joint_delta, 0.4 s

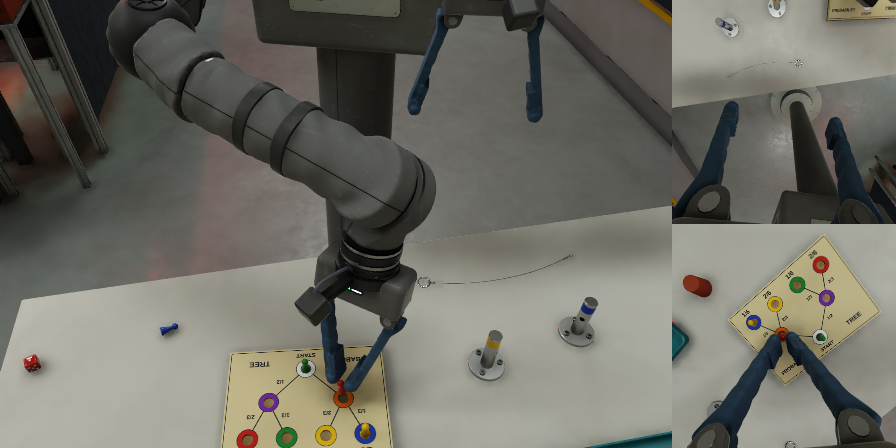R joints 87 -7 -100 61 -136 97 -122, 618 104 49, 28 -11 -95, -27 -96 3, 7. L joints 96 53 -68 130 -122 138 -148, 358 212 265, 0 0 -100, 6 -100 0, 124. Camera 931 179 634, -68 -17 -72, -21 98 -3

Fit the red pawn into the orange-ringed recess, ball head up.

R487495498489492489502501 L499501501500500499500500
